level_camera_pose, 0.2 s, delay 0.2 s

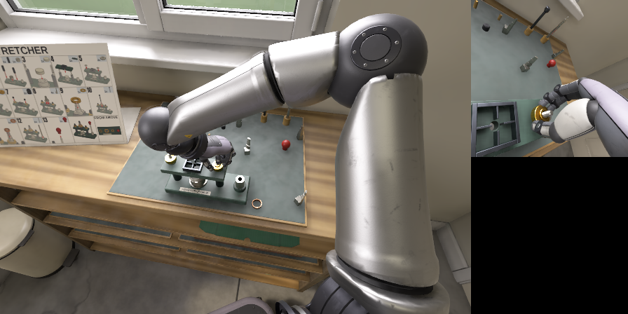R -44 425 319, 0 100 0, 85 0 52, 19, tips 12 23 105, 21 54 106, 6 55 105, -8 35 48. Base. Head -20 51. Camera 1349, 0 78 63, 100 0 0
R489606330500600500585500552019t500500500i500500500m500500500r500500500 B500500500 E500500

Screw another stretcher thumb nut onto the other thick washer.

R489606330500600500593500463004t503526490i497486495m499488495r500501499
